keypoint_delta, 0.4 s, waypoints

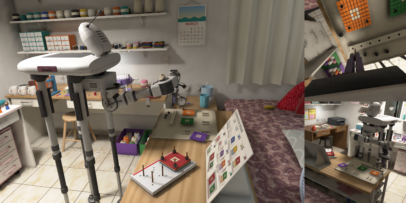R 148 626 1699, 1 100 0, -29 0 -96, 5. Base. Camera 723, -2 34 94, 100 5 0

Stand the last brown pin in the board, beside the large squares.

R453484366500501494496501506 B500500500
